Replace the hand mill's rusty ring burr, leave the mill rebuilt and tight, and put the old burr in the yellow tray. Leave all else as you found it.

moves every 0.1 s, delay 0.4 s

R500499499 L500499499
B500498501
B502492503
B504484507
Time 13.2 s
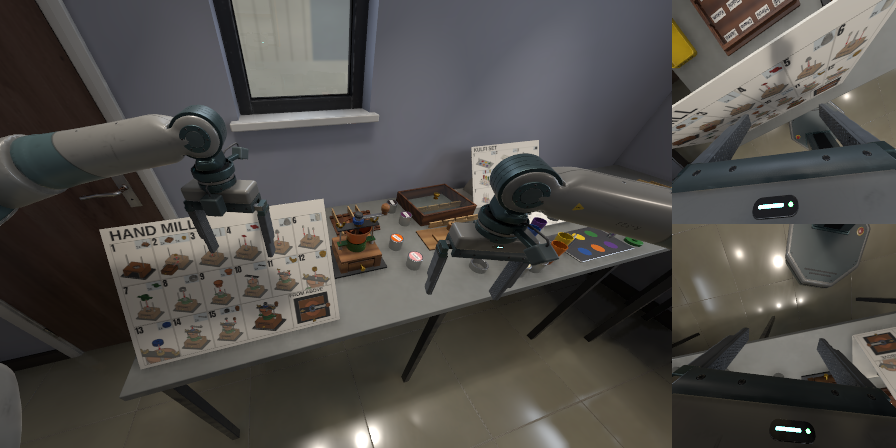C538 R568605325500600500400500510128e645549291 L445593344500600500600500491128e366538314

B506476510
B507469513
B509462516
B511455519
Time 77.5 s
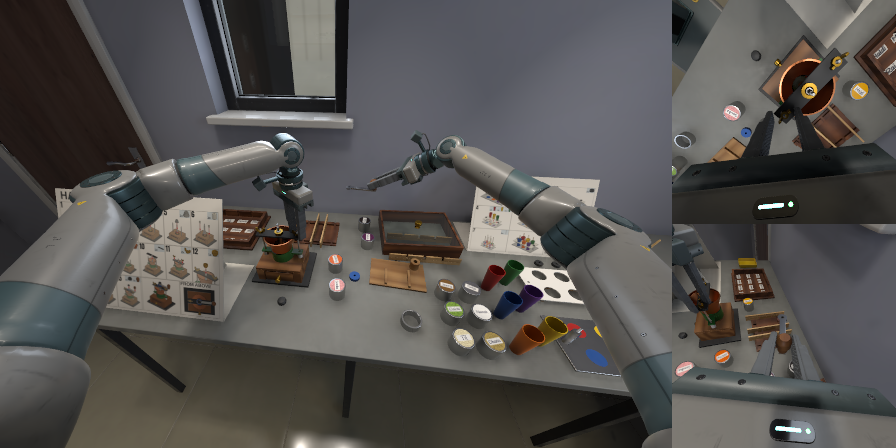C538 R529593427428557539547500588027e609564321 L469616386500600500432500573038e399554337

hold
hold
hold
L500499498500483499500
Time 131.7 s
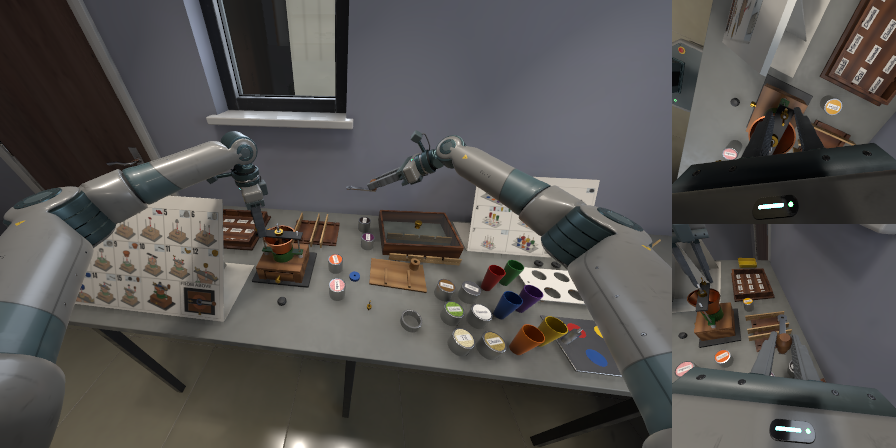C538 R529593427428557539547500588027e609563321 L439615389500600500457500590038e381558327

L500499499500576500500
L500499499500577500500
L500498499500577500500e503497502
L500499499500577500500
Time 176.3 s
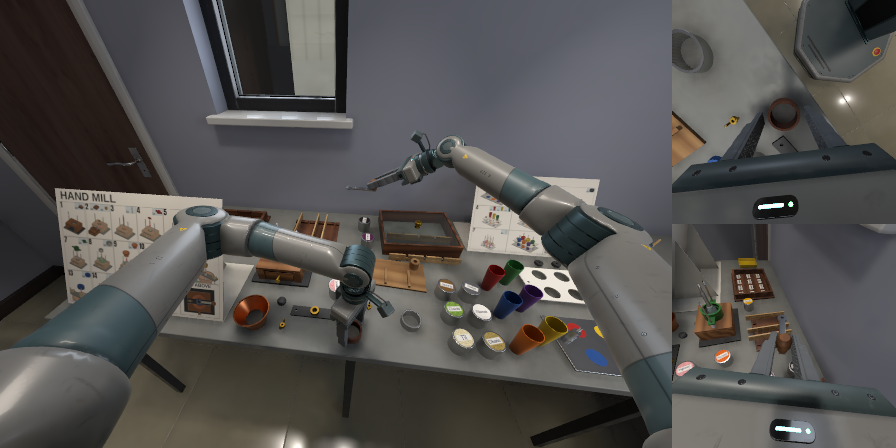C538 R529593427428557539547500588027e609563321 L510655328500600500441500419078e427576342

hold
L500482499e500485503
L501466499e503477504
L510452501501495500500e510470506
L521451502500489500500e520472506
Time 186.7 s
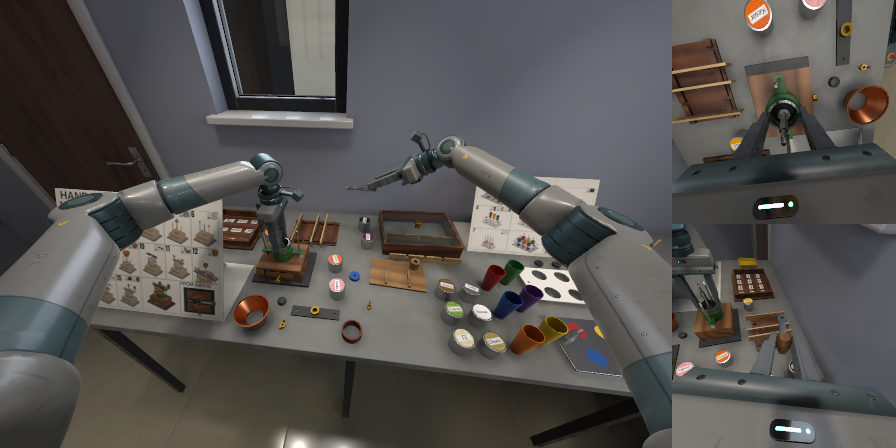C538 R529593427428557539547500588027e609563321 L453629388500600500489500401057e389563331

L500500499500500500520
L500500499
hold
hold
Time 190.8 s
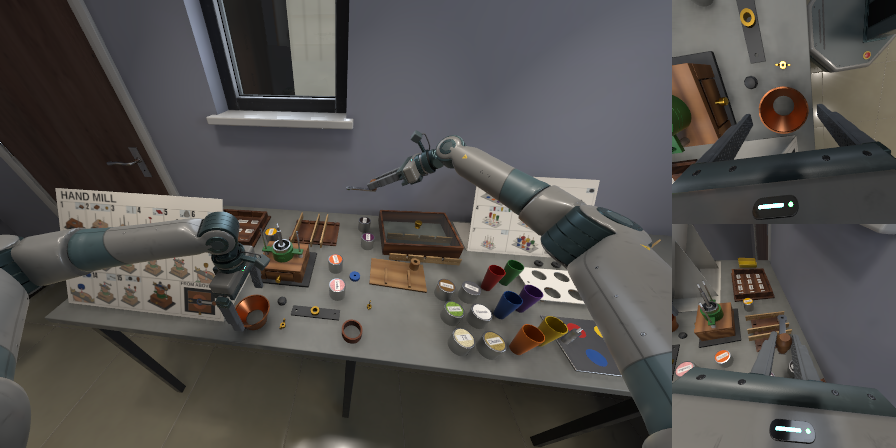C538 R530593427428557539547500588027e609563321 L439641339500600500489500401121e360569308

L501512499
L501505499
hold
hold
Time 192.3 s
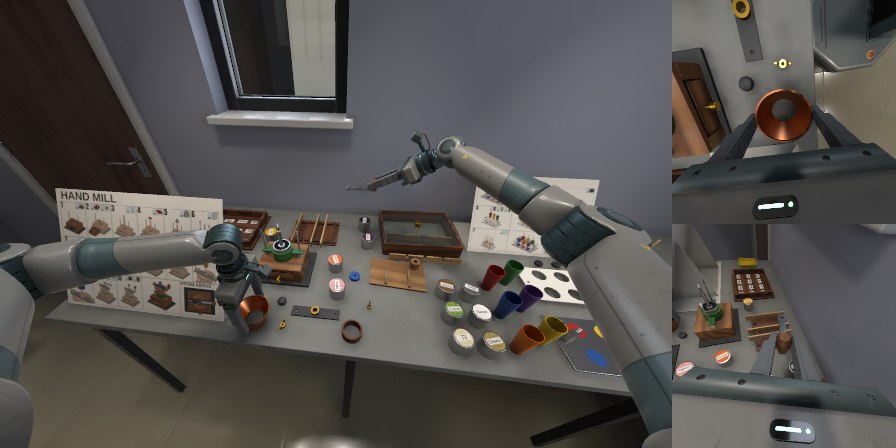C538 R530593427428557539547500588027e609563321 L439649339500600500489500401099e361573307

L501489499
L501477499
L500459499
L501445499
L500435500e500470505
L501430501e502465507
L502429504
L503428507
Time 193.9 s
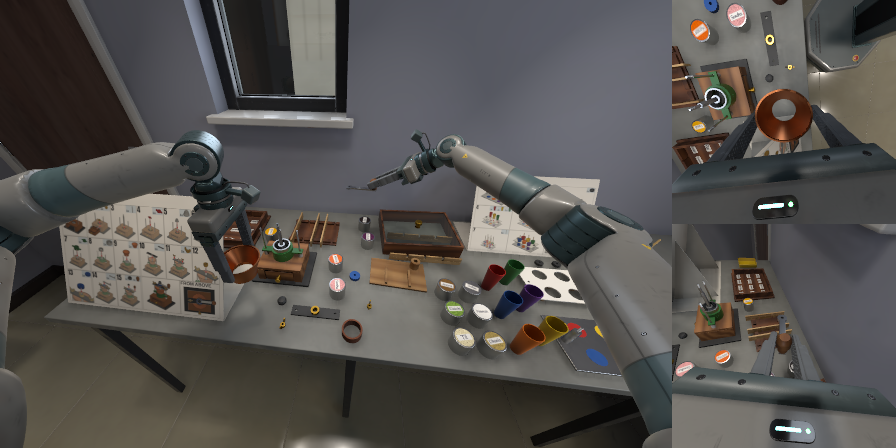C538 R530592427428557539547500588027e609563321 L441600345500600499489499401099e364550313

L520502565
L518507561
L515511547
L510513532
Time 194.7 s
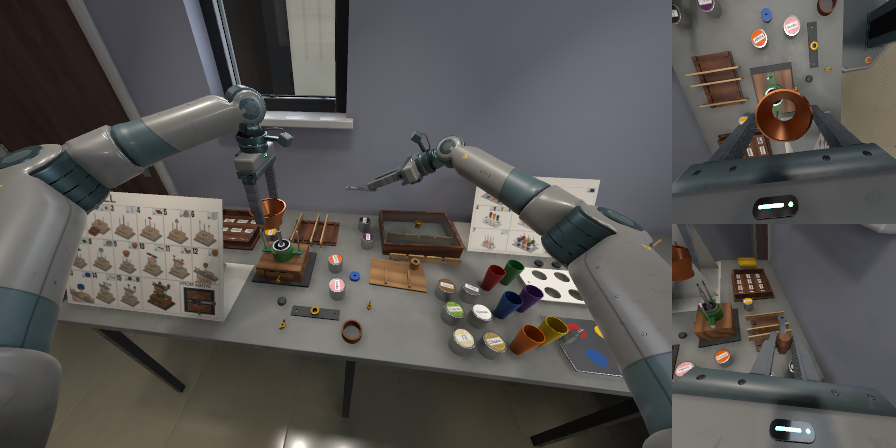C538 R529593427428557539547500588027e609563321 L452590382500600498489498401099e388541330

hold
hold
hold
L501509499
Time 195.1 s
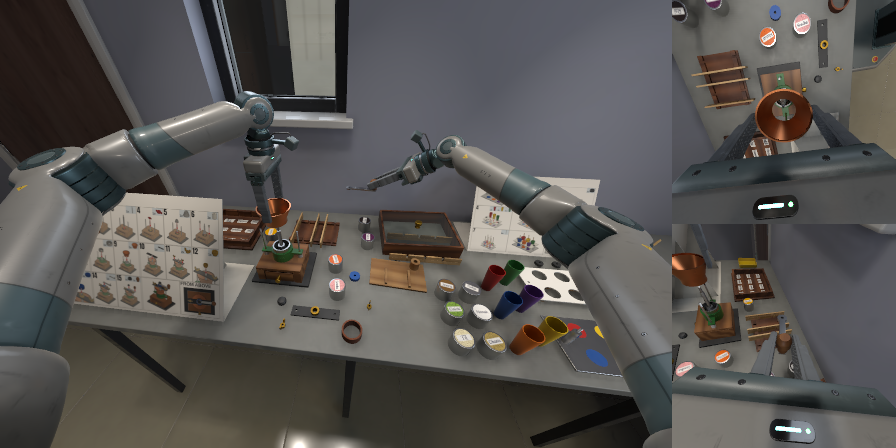C538 R529593427428557539547500588027e609563321 L453594387500600500489500401099e391543332

L501521498
L501533498e499516501
L500540498
L500542499
L500542499
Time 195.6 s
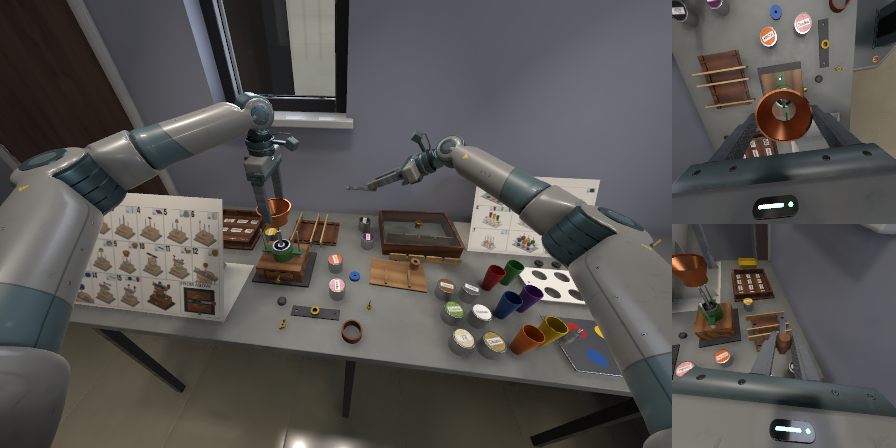C538 R529593427428557539547500588027e609563321 L453594388500600500489500401099e391543332

L501536498
L500529498
L500520498
L500515498
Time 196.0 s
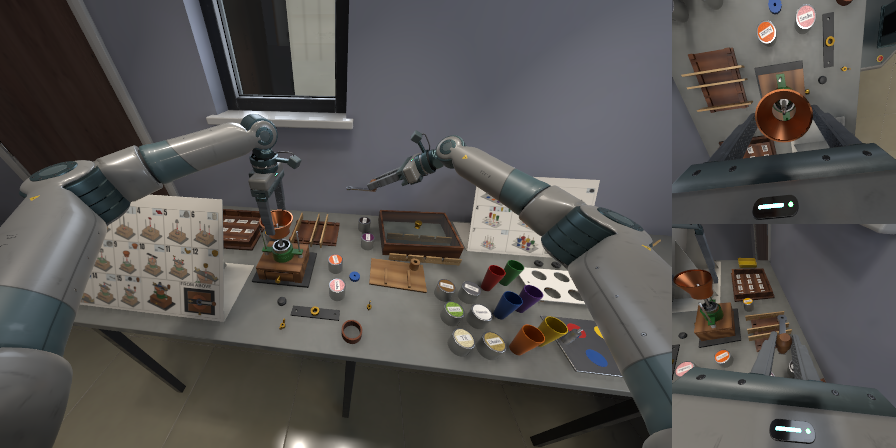C538 R529593427428557539547500588027e609563321 L454607388500600500489500401099e390549332

L500511499
L501509499
L500506499
hold
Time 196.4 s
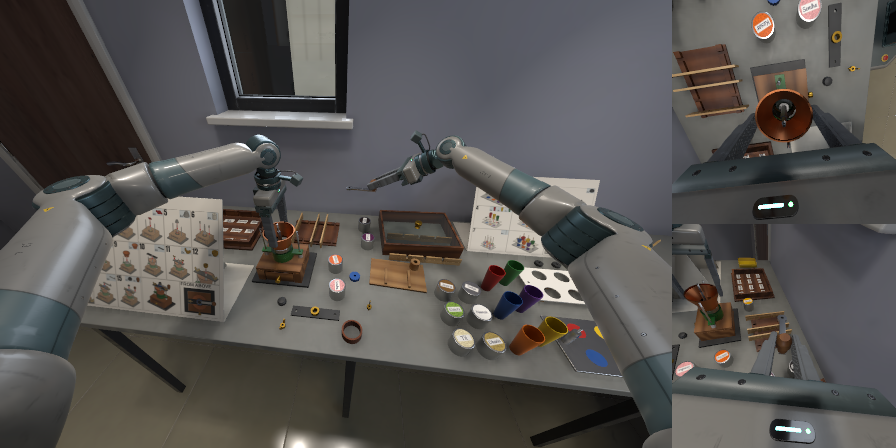C538 R529593427428557539547500588027e609563321 L454618387500600500489500401099e389555332

hold
hold
L500501499500500500519
hold
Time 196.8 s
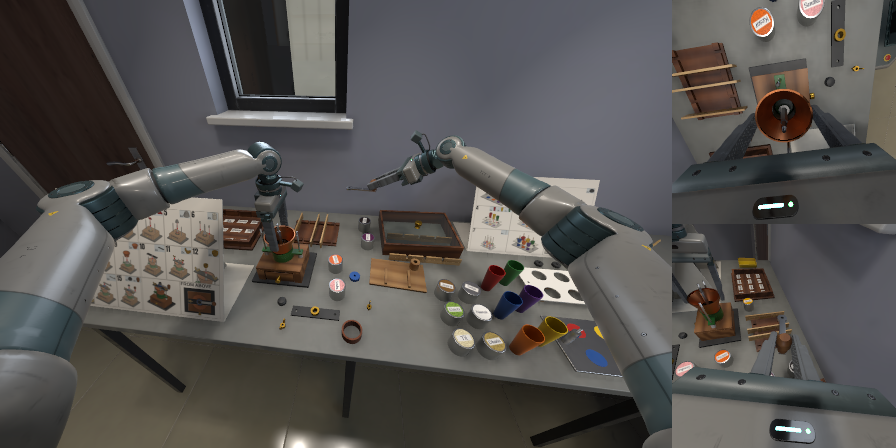C538 R529593427428557539547500588027e609563321 L454621388500600500489500401099e389557332

hold
hold
hold
hold
hold
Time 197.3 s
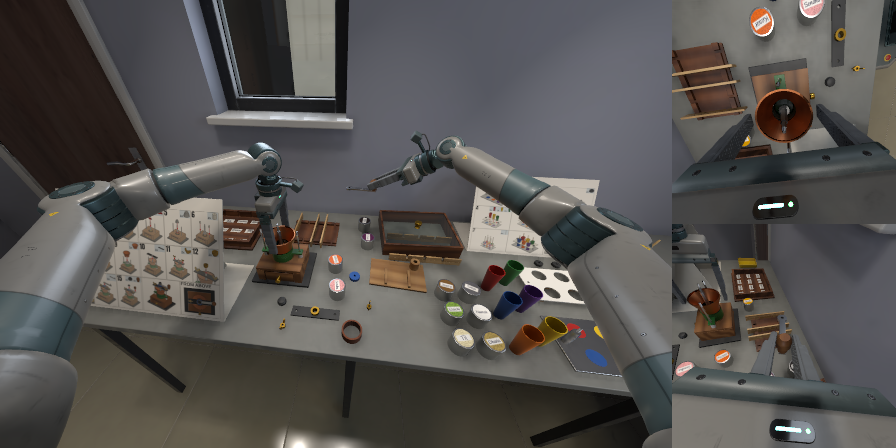C538 R529593427428557539547500588027e609563321 L454622388500600500489500401118e389557332

L500482499
Re495501503 L500464499e504481502
L501446499e506471503
L503439495
L512444481
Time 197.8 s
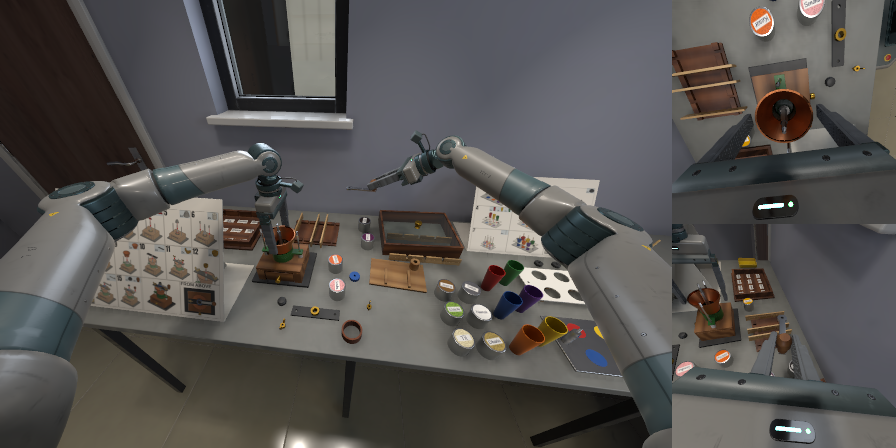C538 R529593427428557539547500588027e609563321 L454622388500600500489500401118e389557332

L523456465500500500483
L533472450
L539484441500500500462
L541495437e511495505
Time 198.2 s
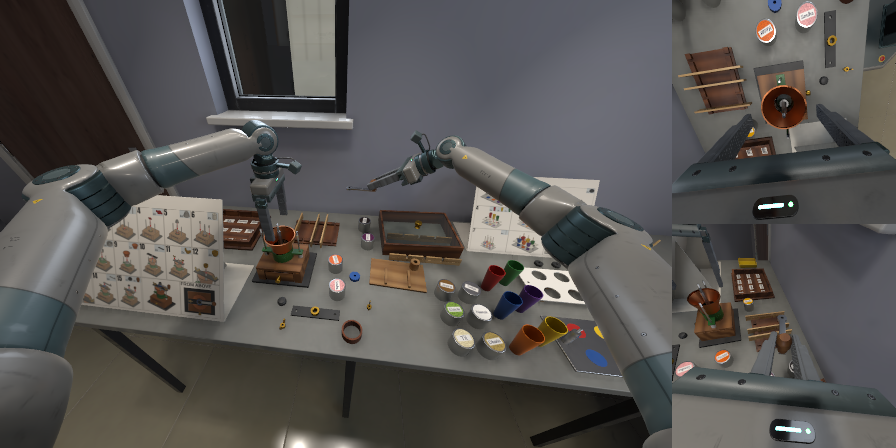C538 R529593427428557539547500588027e609563321 L454606387500600500489500401118e389550332

L542504437499500500479e514499507
L539519440e515506508
L536533446499500500495
L530549454
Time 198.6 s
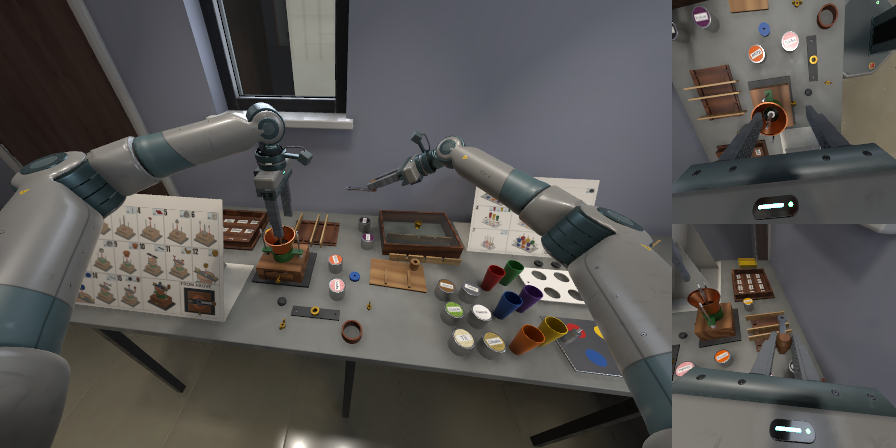C538 R529593427428557539547500588027e609563321 L464597372500600501489501401080e390544332

L524560463
L517567472
L513571479
L509572485
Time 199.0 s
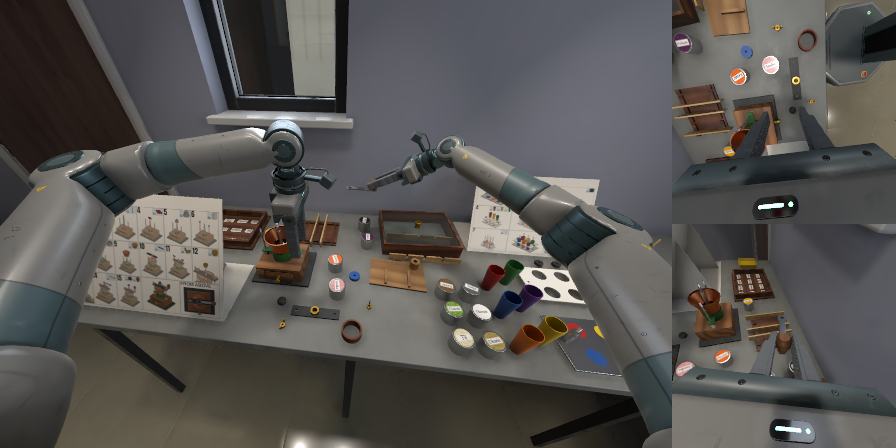C538 R529593427428557539547500588027e609563321 L477603354500600501489501401054e394544334

L506572489e505542499
L503566493e504540497
L502555496e502534496
L501538497e501524497
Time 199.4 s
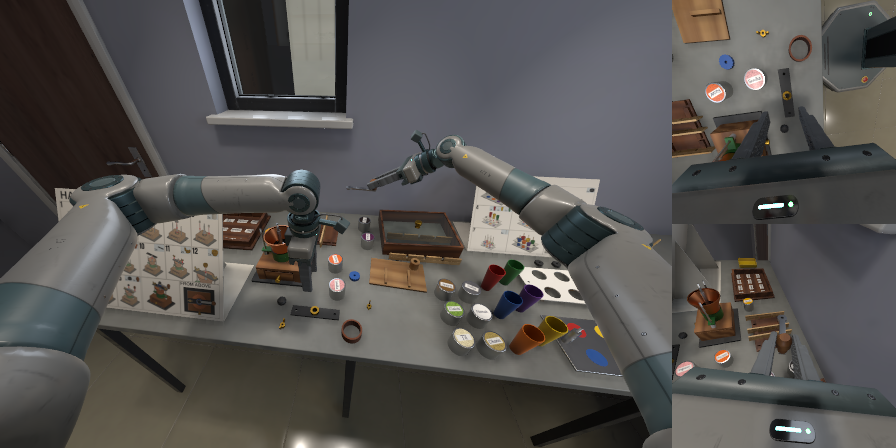C538 R529593427428557539547500588027e609563321 L482625346499600500489500401054e398556336

L500522498
L500510499
hold
hold
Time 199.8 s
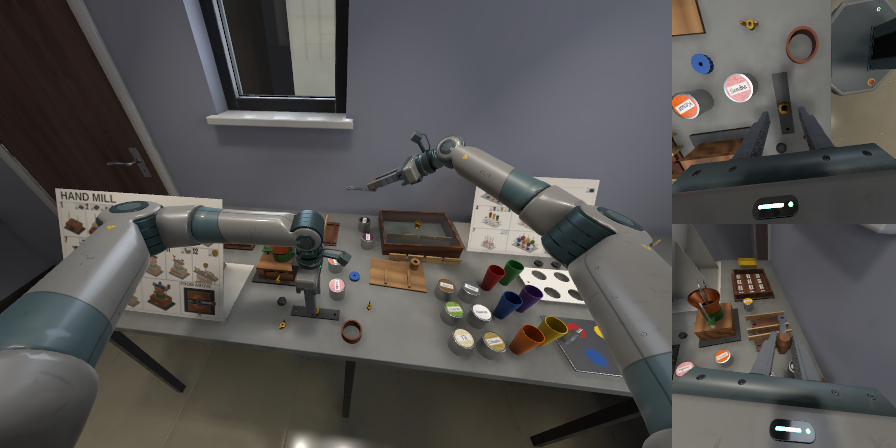C538 R529593427428557539547500588027e609563321 L484646344500600500489500401054e400570336

hold
hold
hold
hold
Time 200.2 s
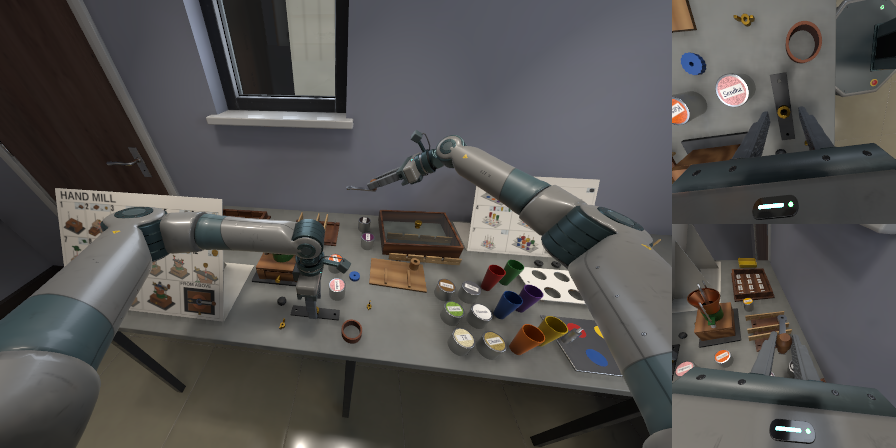C538 R529593427428557539547500588027e609563321 L484650343500600500489500401054e400573335

L499499500
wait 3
L499511499
L499521499
L499526498
L500521499
L500513499
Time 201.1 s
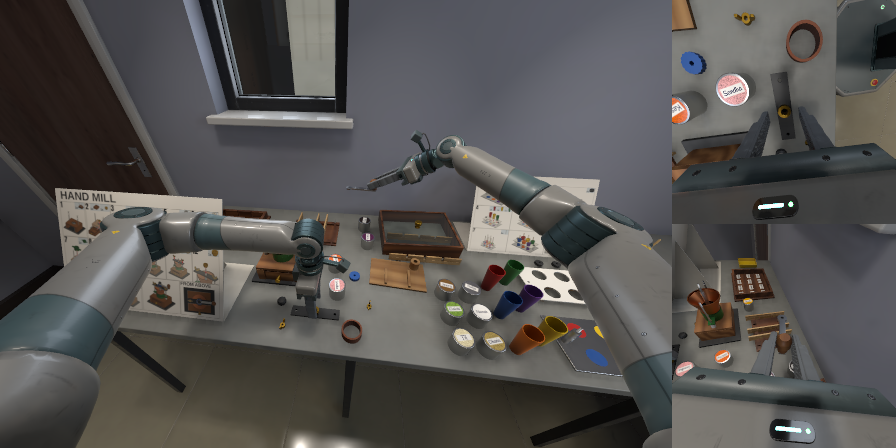C538 R529593427428557539547500588027e609563321 L484650344500600500489500401054e400573335

L499506499
hold
hold
hold
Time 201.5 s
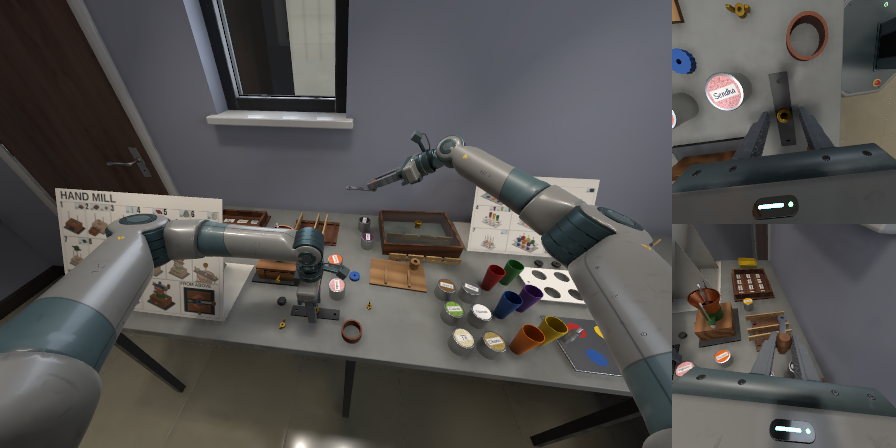C538 R529593427428557539547500588027e609563321 L483657344500600500489500401054e400577334

L500499499500500500460
L500499499500500500460
L500499499500500500464
hold
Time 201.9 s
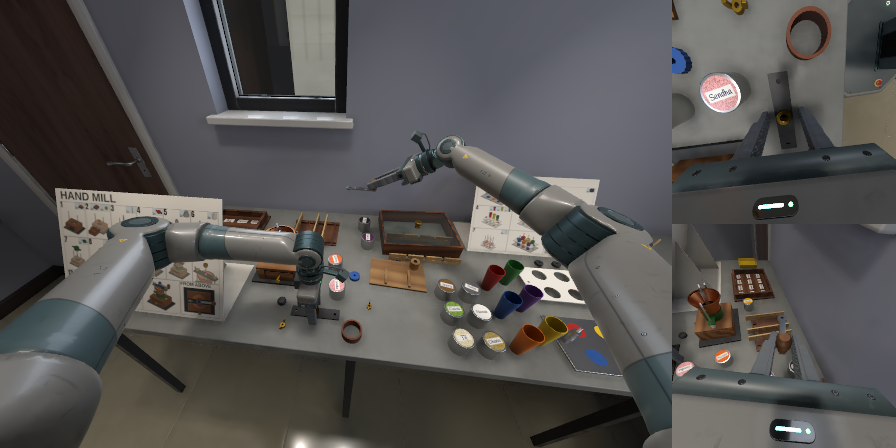C538 R529593427428557539547500588027e609563321 L483658344500600500489500401054e400578334

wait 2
L500491499
L500482499
L500472499
L500466499
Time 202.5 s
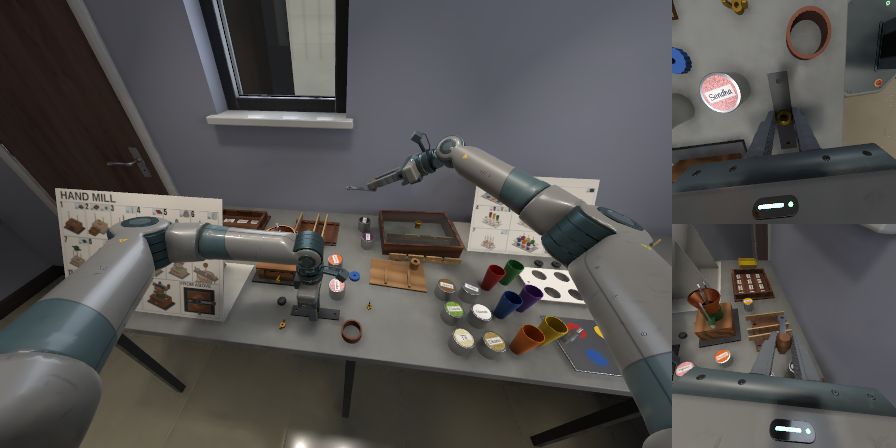C538 R529593427428557539547500588027e609563321 L483658344500600500489500401032e400578334

L500463499
L500462499
L500460500
L500458500e499475503
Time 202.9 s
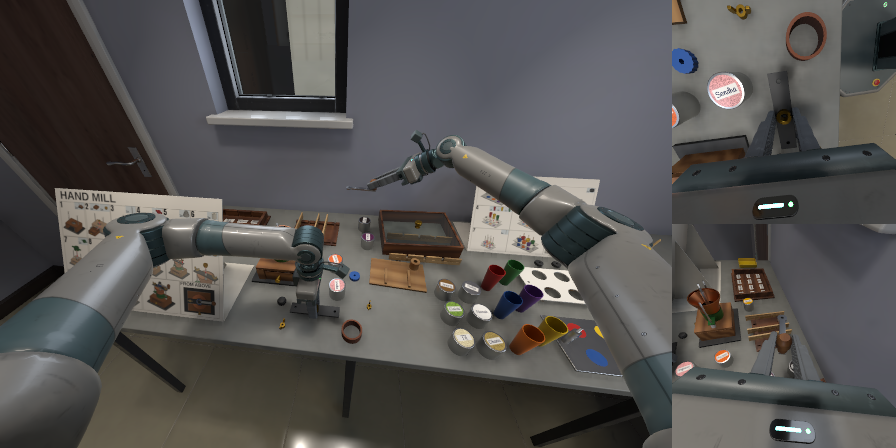C538 R529593427428557539547500588027e609563321 L483653344500600500489500401032e400576334

L499456500e499472503
L498455501
L497455503
L496454504
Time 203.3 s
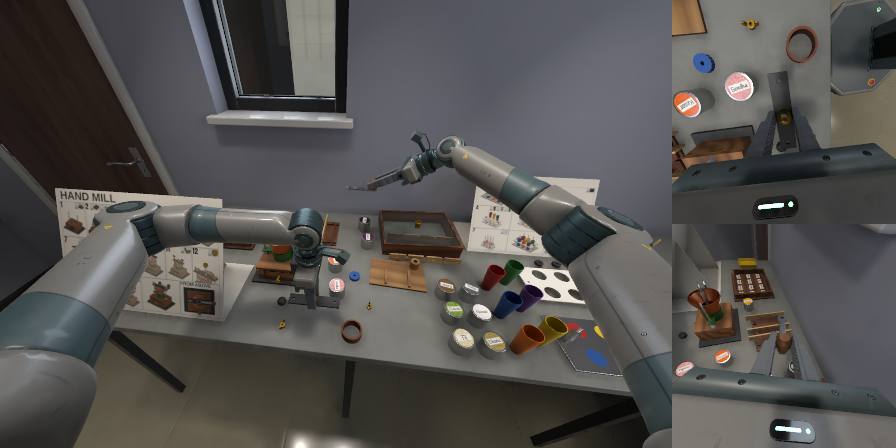C538 R529593427428557539547500588027e609563321 L483641344500600500489500401032e399569335

L495455506
L493455508
L491455512
L488455516
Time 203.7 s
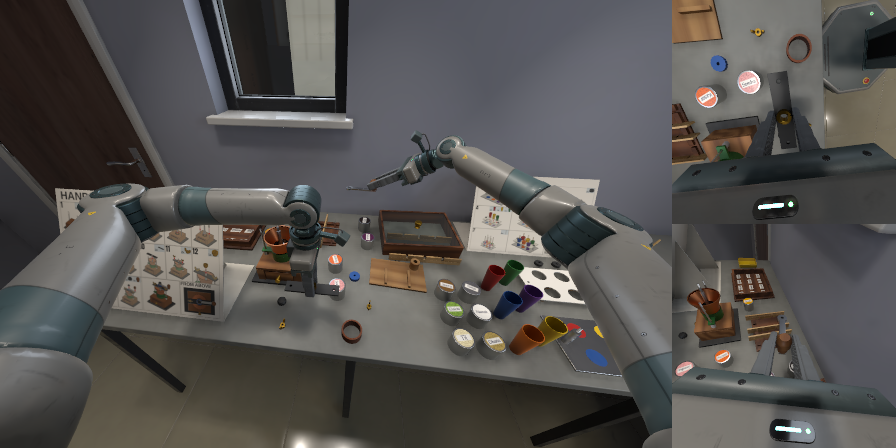C538 R529593427428557539547500588027e609563321 L483627345500600500489500401032e398561336

L483455523
L478457532
L471465542
L465474550e488488493
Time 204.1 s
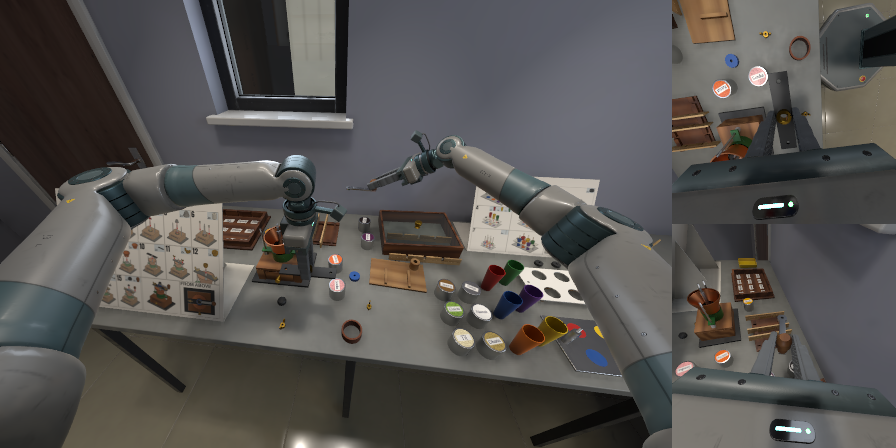C538 R529593427428557539547500588027e609563321 L480613348500600500489500401032e397552336

L460486555e487495493
L459494557e491498495
L459502556
L462506553
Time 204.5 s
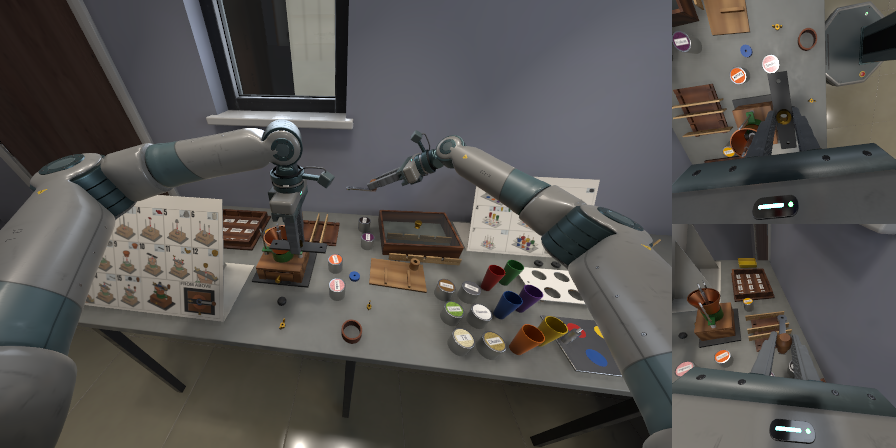C538 R529593427428557539547500588027e609563321 L473600359500600499489499401032e394546334

L470510542
L480513528
L489511516
L494507508
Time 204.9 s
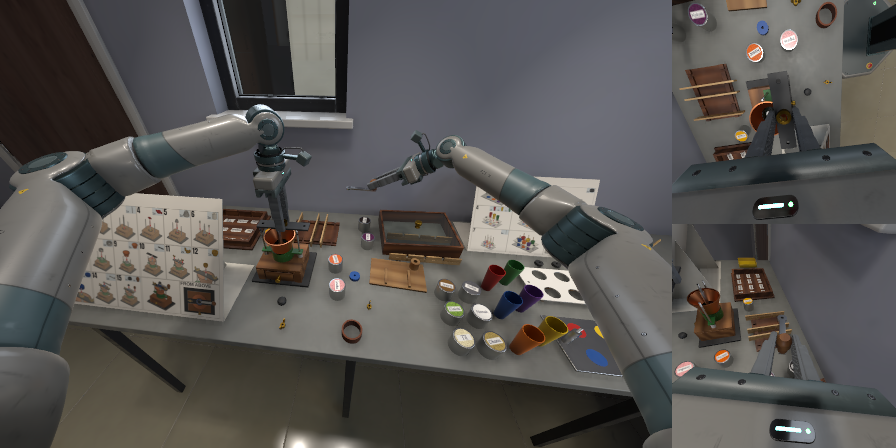C538 R529593427428557539547500588027e609563321 L460598377500600499489499401032e390544332

L497503503
hold
hold
hold
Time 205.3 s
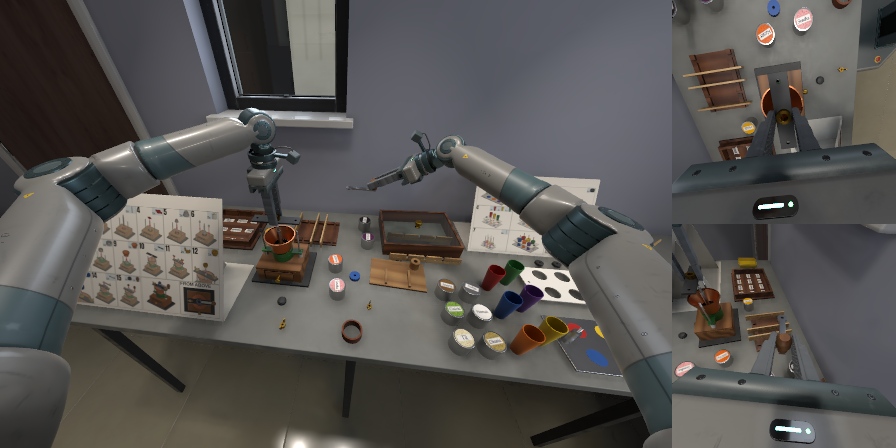C538 R529593427428557539547500588027e609563321 L453602387500600500489500401032e390546331

hold
hold
hold
L501498498
hold
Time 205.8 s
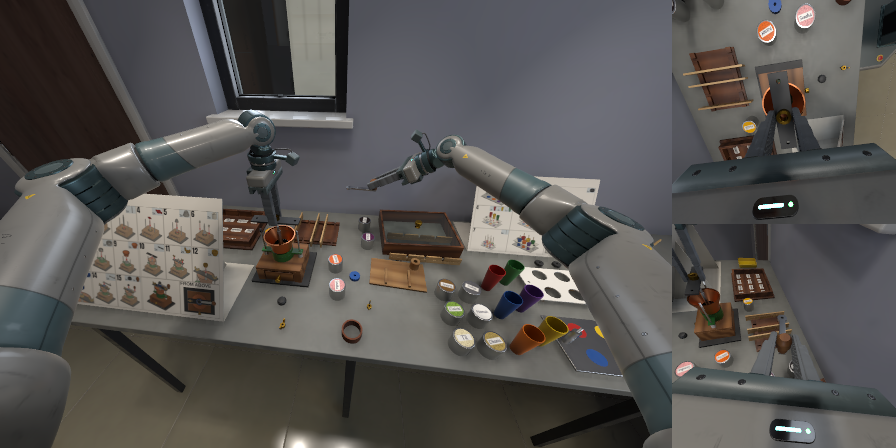C538 R529593427428557539547500588027e609563321 L453603388500600500489500401032e389547331

hold
L502507498
L502515499500501500500
L501521499
L501521499
L501517499
L500515498
L500512498
L500512498
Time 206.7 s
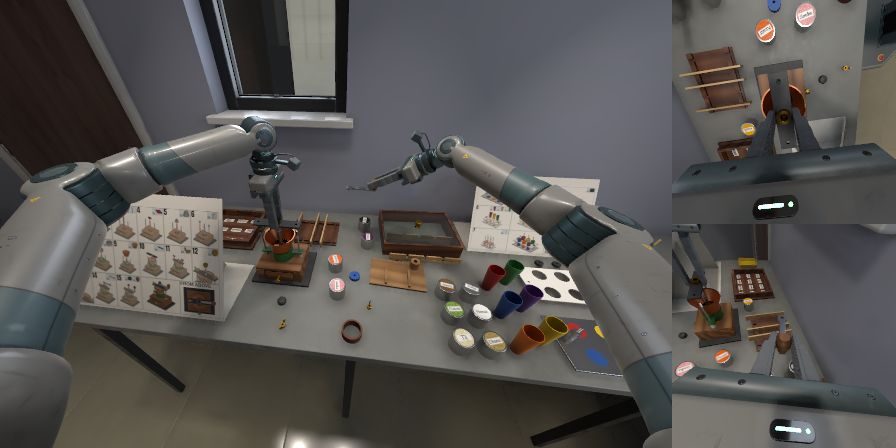C538 R529593427428557539547500588027e609563321 L453607388500600500488500401032e389549332

L501512499e502506501
L500511499e502504502
L500507499
hold
